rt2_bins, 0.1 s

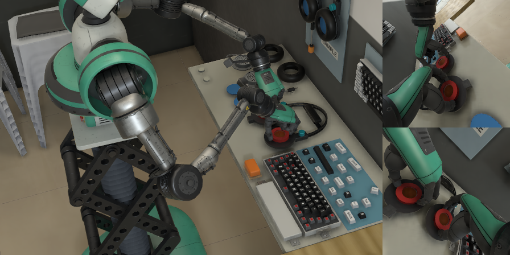R 487 -153 31, 0 0 -100, 100 8 0, 50, tips 10 11 124, 24 76 125, 7 77 125, -10 43 56, -22 42 51. L 486 -39 31, 1 1 -100, -10 99 1, 50, tips 14 -13 124, 24 -79 125, 5 -78 125, -10 -42 56, -22 -42 51. Base. Camera -58 -1369 1249, 16 73 -66, 95 -29 -9

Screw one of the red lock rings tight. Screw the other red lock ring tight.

0 128 128 128 128 128 128 161 128 126 128 128 128 128 128 129 128 128 128 128 128 128 128 128 128 128 128 128 128 161 128 131 128 128 127 128 128 127 128 128 128 128 128 128 128 128 128 128
